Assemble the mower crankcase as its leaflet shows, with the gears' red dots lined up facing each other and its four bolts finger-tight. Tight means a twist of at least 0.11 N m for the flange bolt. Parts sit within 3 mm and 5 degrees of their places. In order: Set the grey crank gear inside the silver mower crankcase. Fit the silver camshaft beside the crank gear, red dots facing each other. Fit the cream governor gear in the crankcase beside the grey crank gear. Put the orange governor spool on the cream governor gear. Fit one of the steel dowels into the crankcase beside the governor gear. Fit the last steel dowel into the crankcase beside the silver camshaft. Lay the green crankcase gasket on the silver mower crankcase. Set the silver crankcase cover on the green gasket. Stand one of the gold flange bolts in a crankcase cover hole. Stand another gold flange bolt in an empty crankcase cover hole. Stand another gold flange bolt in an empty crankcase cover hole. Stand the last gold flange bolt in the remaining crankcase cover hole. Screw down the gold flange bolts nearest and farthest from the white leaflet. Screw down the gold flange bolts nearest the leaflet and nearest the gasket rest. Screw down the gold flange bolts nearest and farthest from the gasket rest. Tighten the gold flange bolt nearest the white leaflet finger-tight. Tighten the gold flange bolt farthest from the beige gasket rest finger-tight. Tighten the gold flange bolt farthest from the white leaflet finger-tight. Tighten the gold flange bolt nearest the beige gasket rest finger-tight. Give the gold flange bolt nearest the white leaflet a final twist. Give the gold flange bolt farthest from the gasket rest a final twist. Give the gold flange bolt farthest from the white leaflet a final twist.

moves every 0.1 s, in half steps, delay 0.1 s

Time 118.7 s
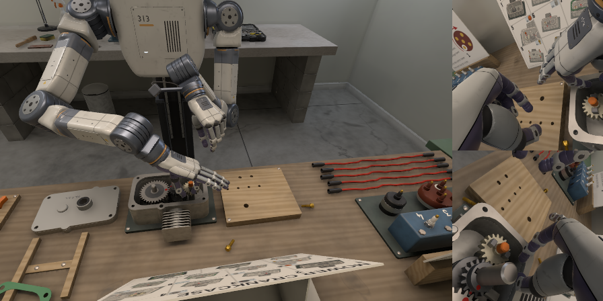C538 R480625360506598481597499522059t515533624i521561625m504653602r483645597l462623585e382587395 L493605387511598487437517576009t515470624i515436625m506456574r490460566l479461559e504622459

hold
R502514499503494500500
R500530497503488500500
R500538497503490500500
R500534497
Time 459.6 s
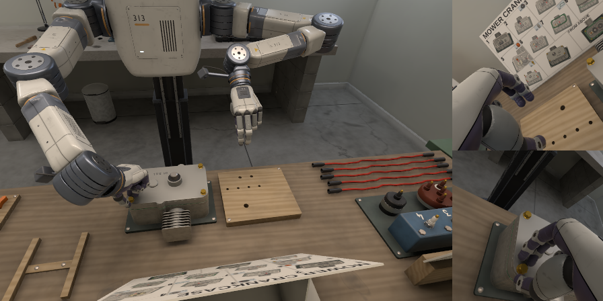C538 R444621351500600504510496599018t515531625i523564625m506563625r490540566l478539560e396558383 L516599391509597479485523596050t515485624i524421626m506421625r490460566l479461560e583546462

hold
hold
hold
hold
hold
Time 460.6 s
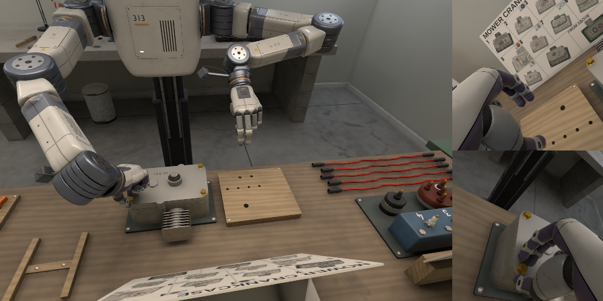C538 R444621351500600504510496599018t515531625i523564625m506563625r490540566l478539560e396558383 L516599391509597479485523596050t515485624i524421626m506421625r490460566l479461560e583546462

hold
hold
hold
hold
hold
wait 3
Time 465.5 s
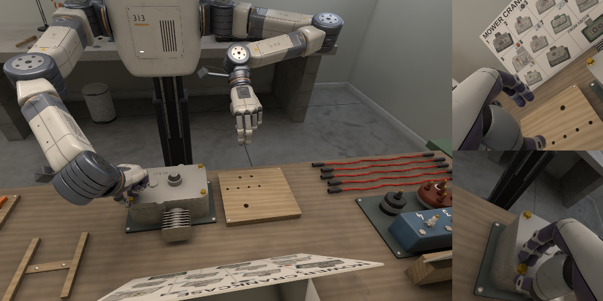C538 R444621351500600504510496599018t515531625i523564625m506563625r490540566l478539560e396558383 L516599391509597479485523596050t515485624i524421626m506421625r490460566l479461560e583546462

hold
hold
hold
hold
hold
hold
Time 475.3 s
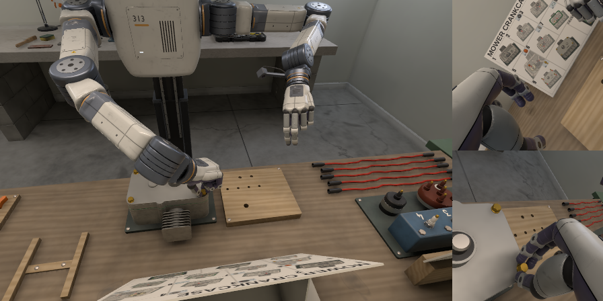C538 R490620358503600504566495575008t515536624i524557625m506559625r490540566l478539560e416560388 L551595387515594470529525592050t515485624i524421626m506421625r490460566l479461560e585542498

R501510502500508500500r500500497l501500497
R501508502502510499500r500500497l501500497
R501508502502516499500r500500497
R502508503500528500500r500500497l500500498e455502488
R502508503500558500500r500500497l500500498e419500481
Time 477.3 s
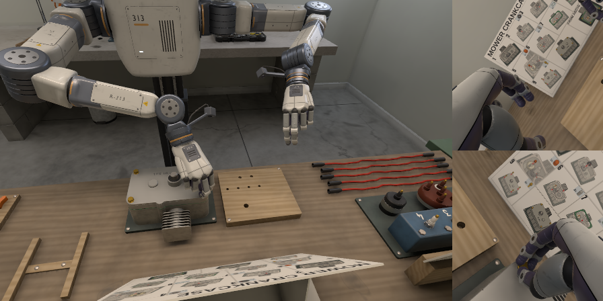C538 R490621359503600495540495408000t515541622i524555624m506556624r490543556l477542551e399557383 L551595387515594470529525592050t515485624i524421626m506421625r490460566l479461560e585542498

R503508493500610503500e601550532
R501508494500604503500e601552539
R499508496501568502500
R498508497501530502500
hold
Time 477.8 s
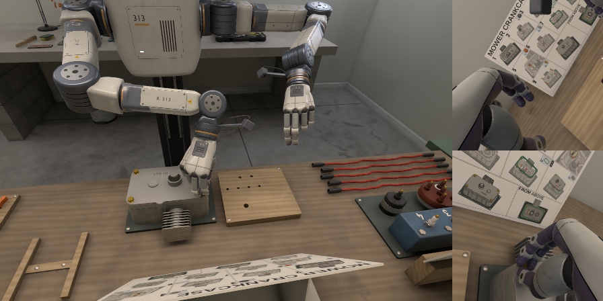C538 R491621359500600495466495406000t515541622i523554624m506556624r490543556l477542551e417565389 L552595387515594470529525592050t515485624i524421626m506421625r490460566l479461560e585542498

hold
hold
R497504495t500502500m500499500
R497502495t500498501i500501500m500502501r500498503l501499503
R495498493t499492502i500506501m500505501r500497506l502498505
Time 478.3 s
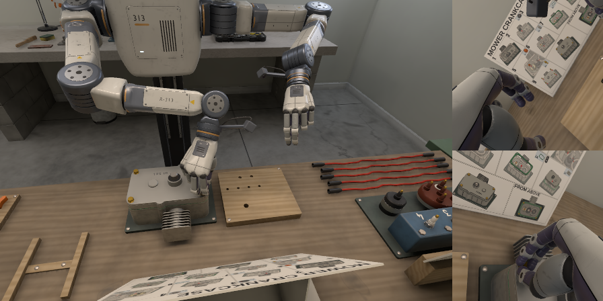C538 R491621359499600495465495406000t516542622i524554624m506556624r490543556l477541551e418565389 L551595387515594470529525592050t515485624i524421626m506421625r490460566l479461560e585542498

R495496493501500502500t499490502i501508501m501507502r500499506l501499505
R495498493501494502500i500507501m501506501r500498507l501499505
R499500498501482502500r500499505l501499504
R500500500500448500500i499501500
R498500501500414500500e414480472
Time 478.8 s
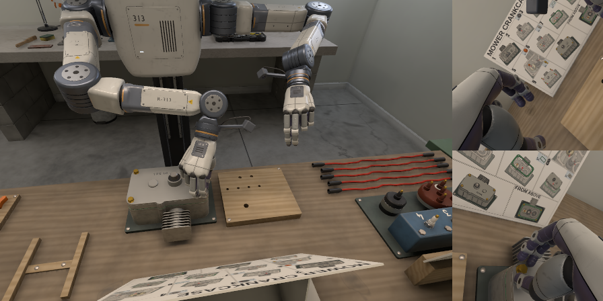C538 R491620358499600495473495404016t515532624i524563625m506563625r490540565l478539559e413564388 L551595387515594470529525592050t515485624i524421626m506421625r490460566l479461560e585542498

R494500499500392500500
R493502497500386500500e393472477
R494502499500386500500
R497502500500390500500t499499500e424464490
R497502500502406499500e453454492
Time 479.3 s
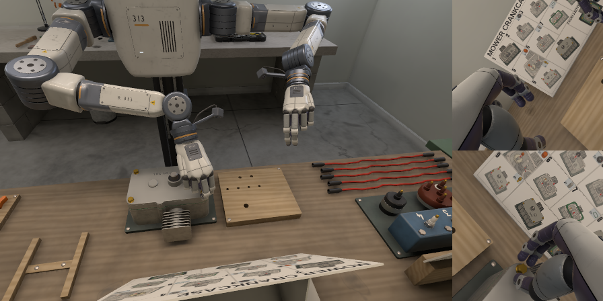C538 R490620359502600496561495421016t516532624i523562625m506563625r490540566l478539559e390557382 L551595387515594470529525592050t515485624i524421626m506421625r490460566l479461560e585542498

R498502497502422499500
R498502497502432499500
R499500496500436497500
R501500494500438497500
R501500494499440498500
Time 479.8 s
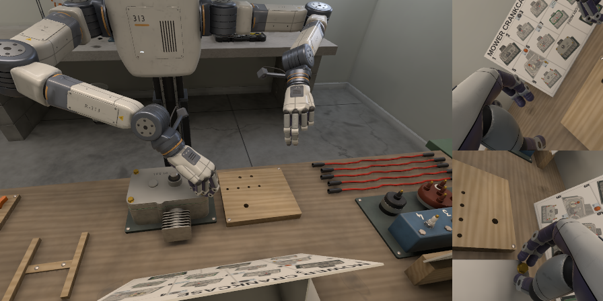C538 R490620359504600499596495474017t515531624i523562625m506563625r490540566l478539559e387551382 L551595387515594470529525592050t515485624i524421626m506421625r490460566l479461560e585542498

R500502497500438500500e518536505
R500502497500432500500
R502500499502420499500
R502500499502414499500
R503502498500416500500
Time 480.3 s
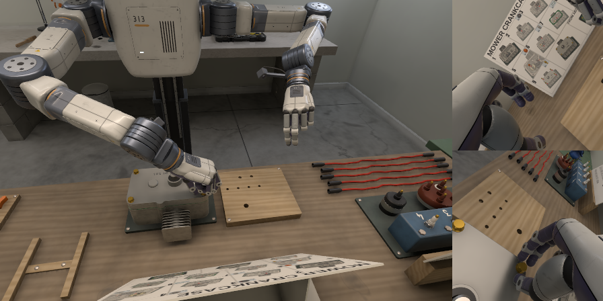C538 R490620358505600502594495533017t515531624i523562625m506563625r490540566l479539559e398561384 L551595387515594470529525592050t515485624i524421626m506421625r490460566l479461560e585542498

R503502498500418500500e618494522
R503502500500434500500
R501502502500462500500
R499504498
R498510497
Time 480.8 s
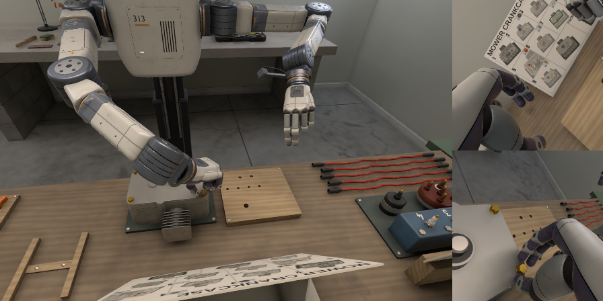C538 R490620358504600505565494576017t515531624i523562625m506563625r490540566l478539559e417560388 L552595387515594470529525592050t515485624i524421626m506421625r490460566l479461560e585542498

R498512497
hold
hold
hold
hold
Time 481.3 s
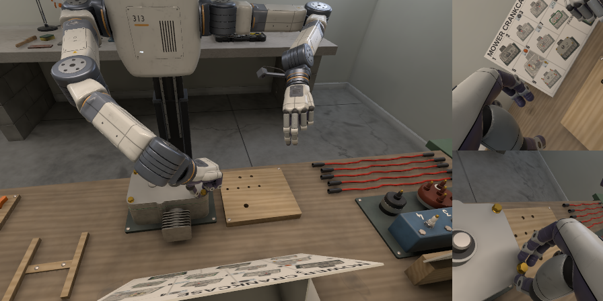C538 R490620358503600504565495576017t515530624i523562625m506563625r490540566l478539559e418560388 L551595387515594470529525592050t515485624i524421626m506421625r490460566l479461560e585542498

hold
hold
hold
R501510502500502500500t500503500i500497500m500497500
Rt500504500i500495500m500495500
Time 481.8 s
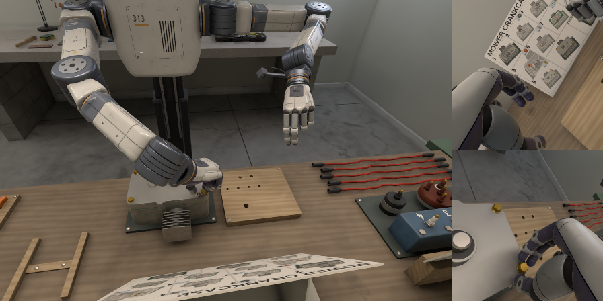C538 R490620358503600504565495576017t515531624i523562625m506563625r490540566l478539559e417560388 L551595387515594470529525592050t515485624i524421626m506421625r490460566l479461560e585542498

R500512500500502500500t500504500
R500510500500504500500t500504500i500497500m500496500
R500510500t500501500m500499500
R500510500503506500500t501506499i499496499m500497499r500501498l501501498
R500510500503508500500t501508498i499495499m500496498r500500497
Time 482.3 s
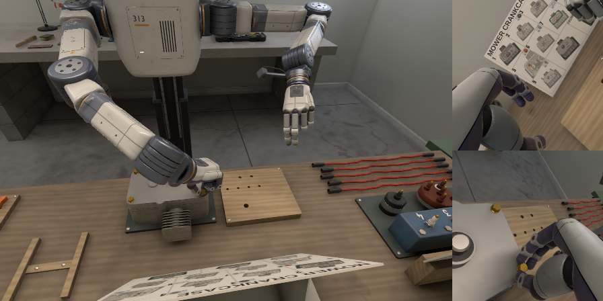C538 R490620358504600503566495575008t515535624i524558626m506558625r490540566l478539559e416561388 L551595387515594470529525592050t515485624i524421626m506421625r490460566l479461560e585542498

R500510500500510500500r500500497l501501497
R500510500500518500500i499497499m500496499r500500497
R498510501500530500500r500500497l500500498
R501510502500560500500i499498499r500500497l500500498e411504482
R501510502498586501500t500504499r500500497l500500498e391494481
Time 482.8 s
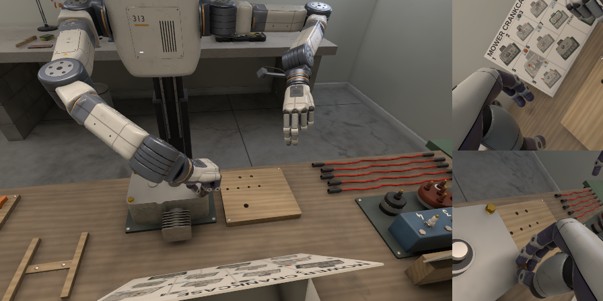C538 R490620358504600503579495562000t516540623i523555625m506554624r490540561l479540556e404561385 L551595387515594470529525592050t515485624i524421626m506421625r490460566l479461560e585542498

R500508503500590500500r500501497l501501498e405474483
R501510502499584498500r500501497l501501498e432456487
R503510500499576498500l500501498e460440489
R504508502502566499500t500503499r500501499l500501498e484432491
R503510500502558499500e501438494
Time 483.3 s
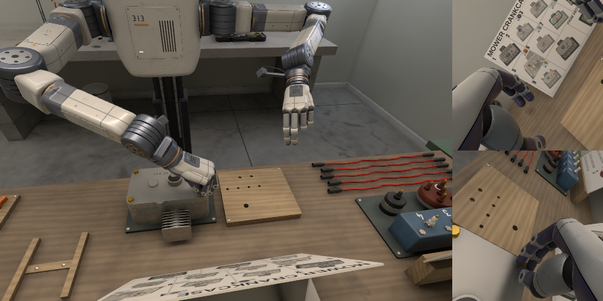C538 R490621358505600499600495494000t516541623i523555625m506553624r490541557l478541552e389549381 L551595387515594470529525592050t515485624i524421626m506421625r490460566l479461560e585542498

R503510500500554500500i500498500r499502499e503466498
R502510503500554500500i500498499e496510501
R504510502500564500500i499497499e489562505
R506510501500574500500t500504499i499498499e501582509
R503508498500584500500i499497499m500499499e520574511
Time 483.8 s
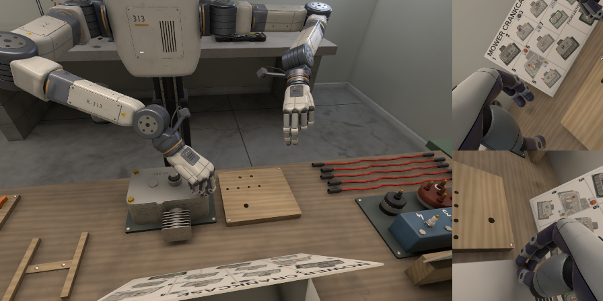C538 R490621359504600498584495446000t516541622i524554625m506554624r490543556l478542551e388553382 L551595387515594470529525592050t515485624i524421626m506421625r490460566l479461560e585542498

R503508498500596500500i499498499e549552510
R505508497498604501500i499497499e574536512
R505508497498608501500i499498499e596530515
R507508495498610501500i499496499e607528523
R504508495500610503500e611530532
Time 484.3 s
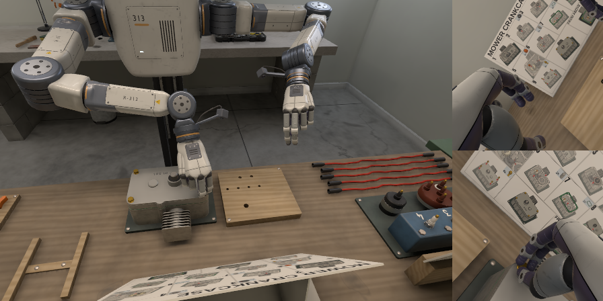C538 R490621359502600495515495401000t516541622i524555625m505553624r490543556l478542551e406562385 L551595387515594470529525592050t515485624i524421626m506421625r490460566l479461560e585542498

R504508495500590503500e593522532
R502508496500550503500i499499499
hold
hold
R497508495i499498500
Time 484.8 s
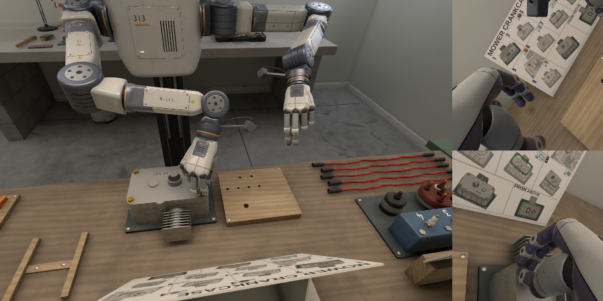C538 R491621359499600495465494406000t516541622i524555624m505554624r490543556l478542551e418565389 L551595387515594470529525592050t515485624i524421626m506421625r490460566l479461560e585542498

hold
R499506496t500501500i499499500m501501500r500500501l501499501
R499502496t499495501i500503500m501505501r500499505l501499504
R498500494t499491502i500507501m501508502r500497507l500499506
R499498496t499491501m500508501r500498508l501498507
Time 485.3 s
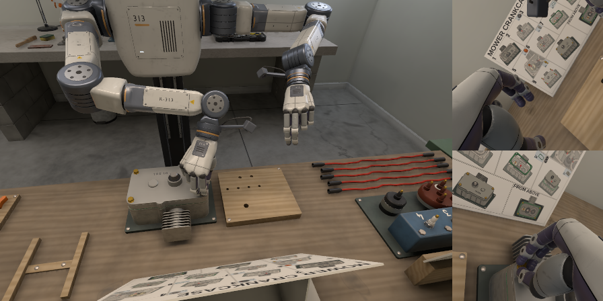C538 R491620359498600495465494406004t516538623i524557625m506556624r490542559l478541554e417565389 L551595387515594470529525592050t515485624i524421626m506421625r490460566l479461560e585542498

R500498497500496500500t500494501i500504500m500505501l501499504
R500498500500488500500l501499502
R500500500500456500500
R499500498500418500500i500501500e420480473
R496500498500396500500
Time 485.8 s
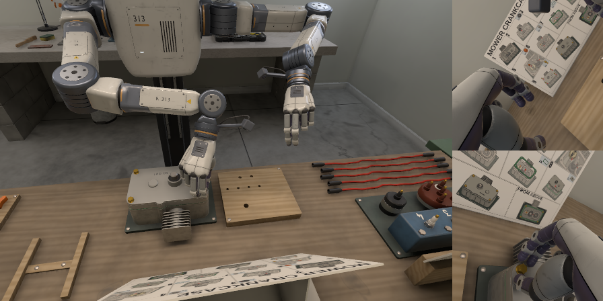C538 R491620359499600495477495403017t515531624i524562625m506563625r490540566l478539559e414564388 L551595387515594470529525592050t515485624i524421626m506421625r490460566l479461560e585542498

R494502499500388500500e395472476
R496502501502388499500
R497502500500386500500t499500500e419466489
R497502500500400500500e445456492
R498500497500420497500
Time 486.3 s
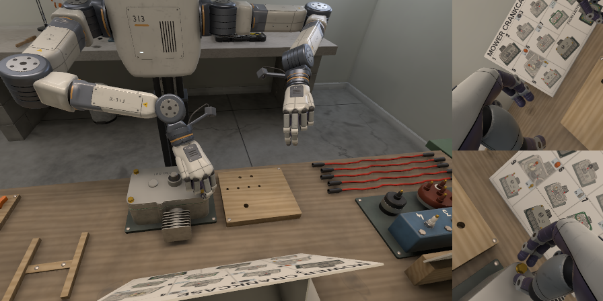C538 R490620359503600496572495431017t516531624i524563625m506563625r490540566l478539559e389554382 L551595387515594470529525592050t515485624i524421626m506421625r490460566l479461560e585542498

R498500497502432499500
R499500496502436499500
R500500497499436498500
R502500496500438497500
R500500497502438499500e513534505
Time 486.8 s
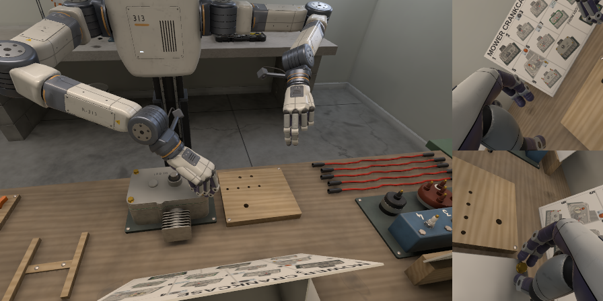C538 R490620358504600499598495482017t515531624i524563625m506563625r490540566l478539559e387553382 L551595387515594470529525592050t515485624i524421626m506421625r490460566l479461560e585542498

R500502497500430500500
R502500499499420498500
R503500500500414500500
R503502498500416500500e598512514
R503500498500418500500
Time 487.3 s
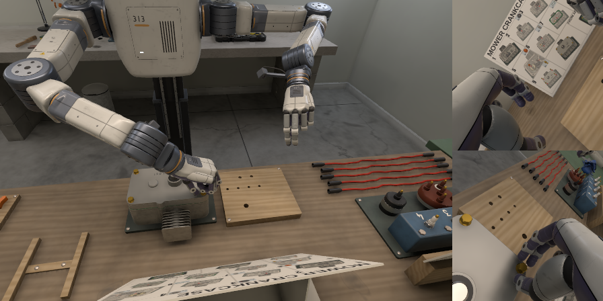C538 R490620358504600503589495546017t515531624i524563625m506563625r490540566l478539559e402561384 L551595387515594470529525592050t515485624i524421626m506421625r490460566l479461560e585542498

R502500499500432500500
R501502502500460500500
R499504498
R496508498498498501500
R499512498
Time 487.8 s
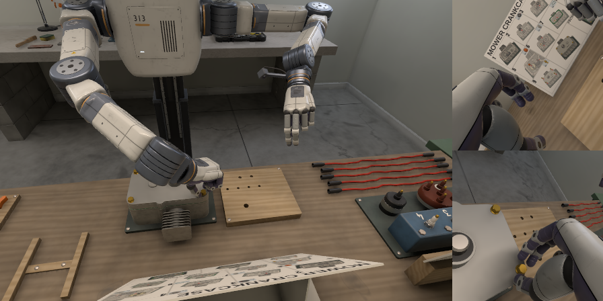C538 R490620358504600504565494576017t515531624i524563625m506563625r490540566l478539559e417561388 L552595387515594470529525592050t515485624i524421626m506421625r490460566l479461560e585542498

hold
hold
hold
hold
hold
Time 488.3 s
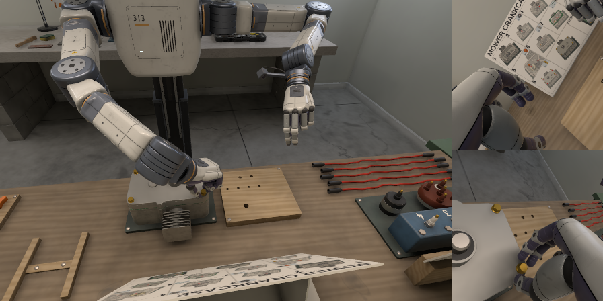C538 R490620358503600504565495576017t515531624i524563625m506563625r490540566l478539559e417560388 L551595387515594470529525592050t515485624i524421626m506421625r490460566l479461560e585542498

hold
hold
R500512500t500504500i500495500m500495500
hold
R500512500500502500500i500495500
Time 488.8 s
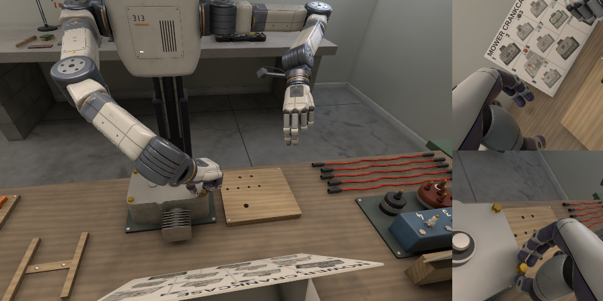C538 R490620358503600504565495576014t515532624i524561625m506560626r490540566l478539559e417560388 L551595387515594470529525592050t515485624i524421626m506421625r490460566l479461560e585542498

R500512500500504500500i500499500m500499500
Rt501503499i499498499m500497499r500500499
R500512500503506500500t501507498i499495498m500495498r500500497l501500497
R500512500503508500500t501507498
R500510500500510500500r500500497
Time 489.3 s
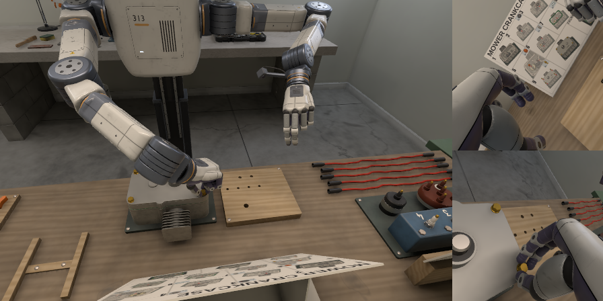C538 R490621358503600504567495574004t515537623i524557625m506556625r490540564l478539558e415561388 L551595387515594470529525592050t515485624i524421626m506421625r490460566l479461560e585542498

R498510501500518500500i499498500r500500497l501501498
R500510500500530500500r500500497l501501498e448504488
R500510500500558500500r500500497l501501498e416504481
R501510502500584500500r500500497l500500498e391496481
R501510504500590500500l500500498e399476485
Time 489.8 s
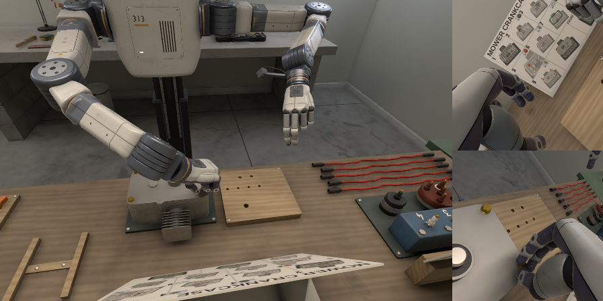C538 R490621357504600502587495550000t516539622i524556625m506554624r490540560l479540555e399561384 L551595387515594470529525592050t515485624i524421626m506421625r490460566l479461560e585542498

R501510504500582500500r500501498l500500498e430458488
R502510503500574500500i499497499l500501498e460440489
R502510503500568500500r499501498e481436491
R502510503502560499500r499501499
R502510503502554499500m500499500l500501499e503460498
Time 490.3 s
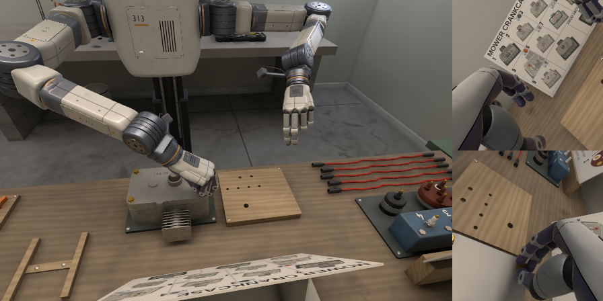C538 R490621358504600499599495485000t516539622i523555625m506553624r490541557l478541552e389546381 L551595387515594470529525592050t515485624i524421626m506421625r490460566l479461560e585542498

R502510503500554500500t499497502i500502501m501504501r500499509l501498508e496502501
R502512503500562500500t499498501i499500500m500501500e491556504
R504512502500574500500t500503499i499498499m500499499r500500504l502499504e497588510
R503510500500584500500t501505499i499496499r500500497l501501497
R504510499500596500500r500500497l501501497
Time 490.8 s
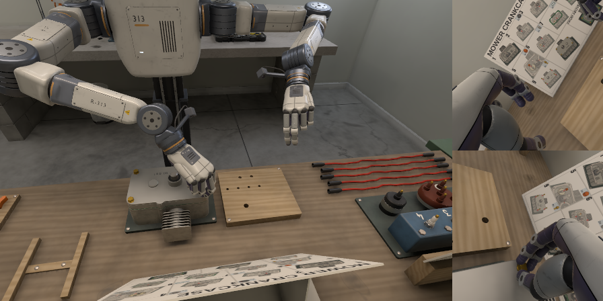C538 R490621359504600497577495436002t514539623i523556625m506555624r490540564l478539558e389556382 L551595387515594470529525592050t515485624i524421626m506421625r490460566l479461560e585542498

R506510498500604500500m501497499r500500497l501501498e571538511
R506510498500608500500r500500497l501501498e589532516
R506510498498608501500m500499500e601528522
R505510497498608501500m500498500r500501497l500500498e609528531
R505510497498592501500t500502500l500500498e593524532
